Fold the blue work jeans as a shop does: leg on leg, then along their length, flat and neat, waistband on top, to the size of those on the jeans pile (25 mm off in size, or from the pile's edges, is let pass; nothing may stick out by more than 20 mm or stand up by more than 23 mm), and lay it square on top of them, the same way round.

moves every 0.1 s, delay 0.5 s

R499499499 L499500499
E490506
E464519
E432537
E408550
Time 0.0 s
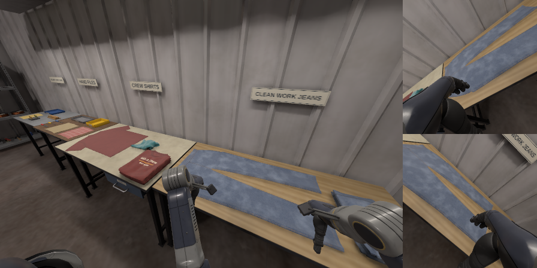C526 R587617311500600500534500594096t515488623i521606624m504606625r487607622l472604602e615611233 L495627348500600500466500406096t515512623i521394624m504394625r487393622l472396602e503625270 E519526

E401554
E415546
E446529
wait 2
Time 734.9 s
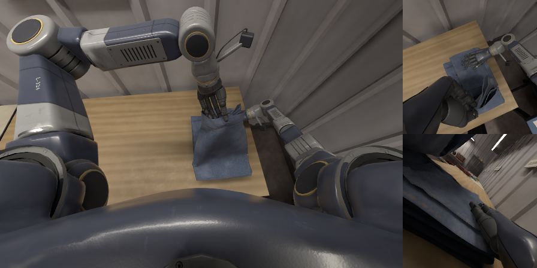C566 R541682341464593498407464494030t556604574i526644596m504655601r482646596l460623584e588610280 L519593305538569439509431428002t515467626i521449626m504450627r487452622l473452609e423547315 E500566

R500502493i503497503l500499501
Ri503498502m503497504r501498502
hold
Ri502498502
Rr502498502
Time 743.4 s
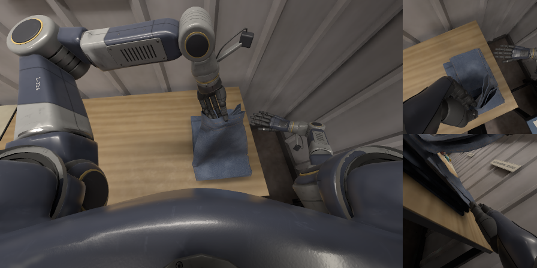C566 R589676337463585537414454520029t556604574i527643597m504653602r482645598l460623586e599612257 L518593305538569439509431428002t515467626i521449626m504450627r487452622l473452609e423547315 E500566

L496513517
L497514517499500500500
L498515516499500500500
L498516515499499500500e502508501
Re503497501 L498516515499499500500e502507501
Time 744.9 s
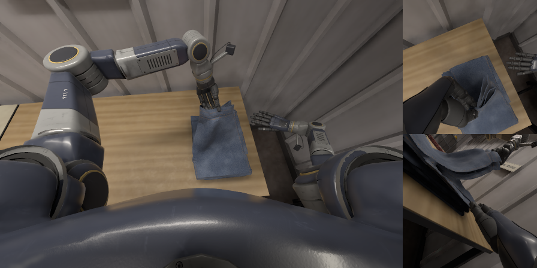C566 R589676337463585537414454520029t556604574i527643597m504653602r482645598l460623586e599612256 L517618330538565434508427432002t515467626i521449626m504450627r487452622l473452609e425562316 E500566

L497519512499500500500e509508501
L498519512
L497516511
L497514510499500500500
L498511507
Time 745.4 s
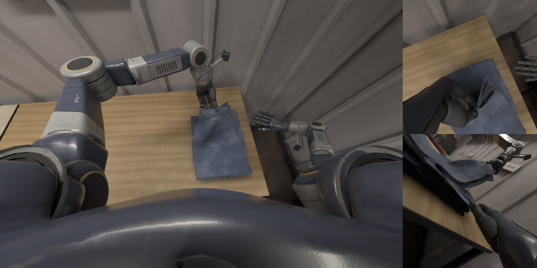C566 R589676337463585537414454520029t556604574i527643597m504653602r482645598l460623586e599612256 L516628337538564433508425434002t515467626i521449626m504450627r487452622l473452609e428568316 E500566

L498507505
L498503502
hold
hold
hold
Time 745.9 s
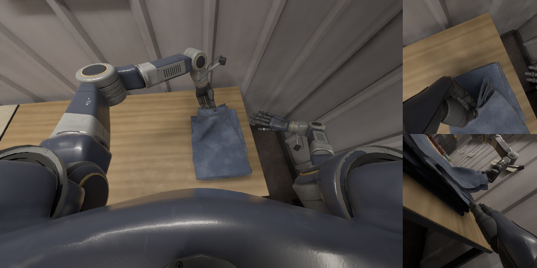C566 R589676337463585537414454520029t556604574i527643597m504653602r482645598l460623586e599612256 L515637343538562432508424435002t515467626i521449626m504450627r487452622l473452609e433572316 E500566

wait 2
L499501500
L499504502
L499506503
L499507504
L499509505499499500500
L499510505
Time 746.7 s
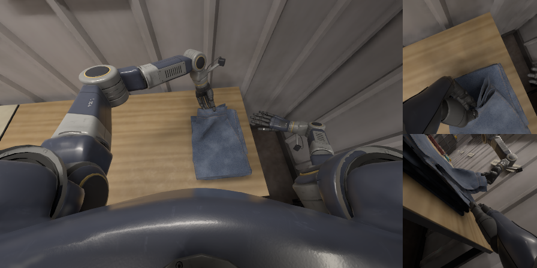C566 R589676337463585537414454520029t556604574i527643597m504653602r482645598l460623586e599612256 L515639344538563432508424435002t515467626i521449626m504450627r487453622l473452609e433573316 E500566

L499510505
L499511506
L499511505
L499511505
L499511505
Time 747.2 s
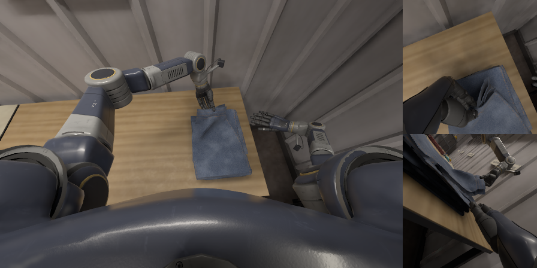C566 R589676337463585537414454520029t556604574i527643597m504653602r482645598l460623586e599612256 L515643347538562431508424436002t515467626i521449626m504450627r487453622l473452609e437576316 E500566

L499511504
L498510504
L499509503e510501500
L499507502
L499504501
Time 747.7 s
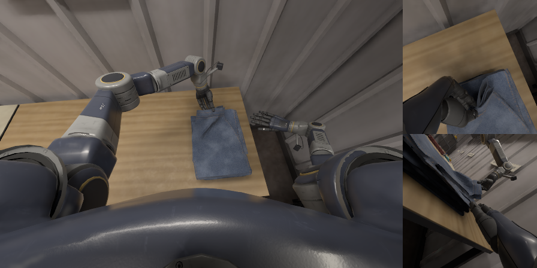C566 R589676337463585537414454520029t556604574i527643597m504653602r482645598l460623586e599612256 L515650351538562431508423436002t515467626i521449626m504450627r487453622l473452609e441579315 E500566

hold
hold
hold
L498500500
hold
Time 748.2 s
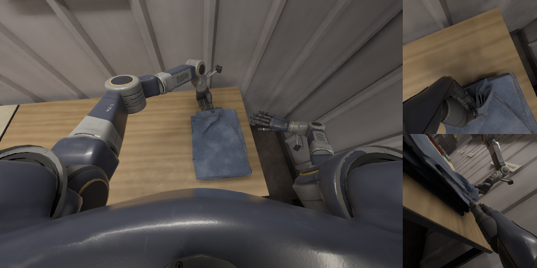C566 R589676337463585537414454520029t556604574i527643597m504653602r482645598l460623586e599612256 L515655353539562431508424436002t515467626i521449626m504450627r487453622l473452609e445580315 E500566

L497501501
L495502502501500500500
L495503502
L495503502
L495504502501500499500
L495504501
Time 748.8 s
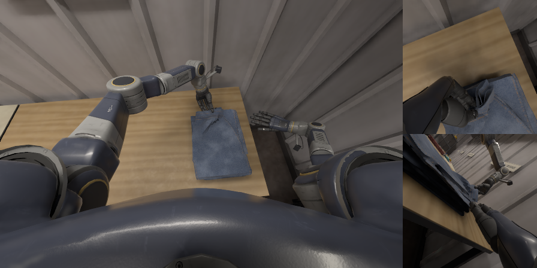C566 R589676337463585537414454520029t556604574i527643597m504653602r482645598l460623586e599612256 L514656353539562431508424436002t515467626i521449626m504450627r487453622l473452609e445581315 E500566

L496504501501500500500
L496504502
L496504501
L497504501501500500500
L498503501
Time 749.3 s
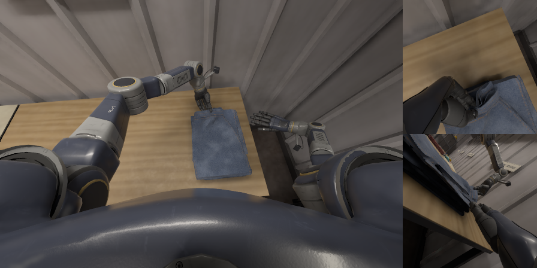C566 R589676337463585537414454520029t556604574i527643597m504653602r482645598l460623586e599612256 L512658355539562432508424435002t515467626i521449626m504450627r487453622l473452609e445582314 E500566

L498501500
L498500499
hold
hold
L499499498501500500500l499499500
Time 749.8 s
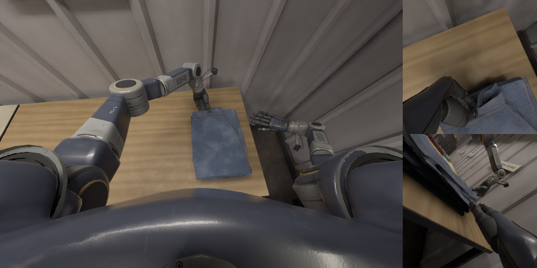C566 R589676337463585537414454520029t556604574i527643597m504653602r482645598l460623586e599612256 L511661357539563433508425434002t515467626i521449626m504450627r487453622l473452609e446583314 E500566

L500498497t501485495i499505498m500502497r500496500l498495500
L500497497501501500500t501497498i500492501m499491500r500491500l498489501
L499497497t500505499i500486501m500486500r500480502l499482501
L499498497501500501500t501506499i500485500m500488499r500487500l500488500
L499498497501500501500t500507500i500489498m500492499r501493499l501495499
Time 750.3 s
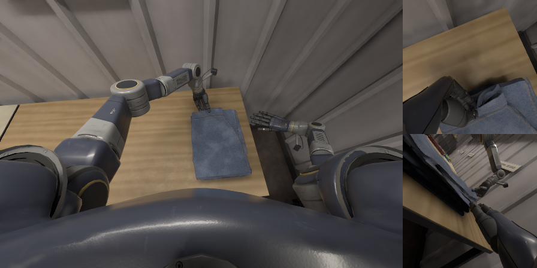C566 R589676337463585537414454520029t556604574i527643597m504653602r482645598l460623586e599612256 L510661357538564433508426434002t515467626i521449626m504450627r487453622l473451609e446583314 E500566

L499498497501501500500t500503500i500495498m500497499r501498498l501497499
L499498497i500499500
L499498497501500500500t500499500i500501500r500499500
L500498497
L499498497501501500500
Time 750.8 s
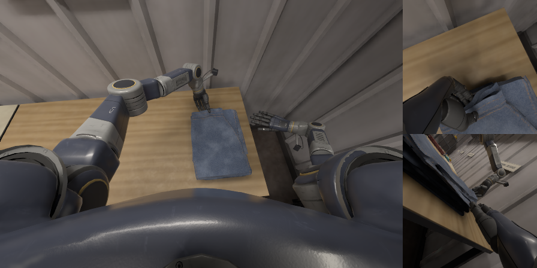C566 R589676337463585537414454520029t556604574i527643597m504653602r482645598l460623586e599612256 L511660356537565434508427432023t515473624i521434626m504435625r488435622l472435609e444583314 E500566

L499499498
L499499499500500500500
hold
hold
L499500500
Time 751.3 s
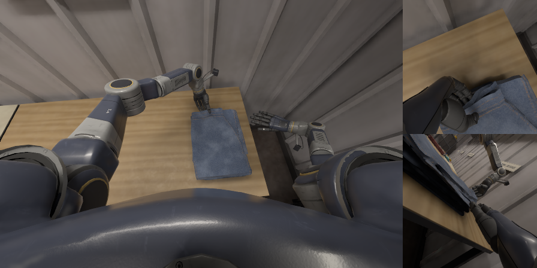C566 R589676337463585537414454520029t556604574i527643597m504653602r482645598l460623586e599612256 L511660355536566435507428431023t515472624i521434625m504434625r488434622l472432609e443582314 E500566

L498500501
L498499503501500500500
L498499505
L498499506502500500500
L499499506502500500500
L498499506502500500500
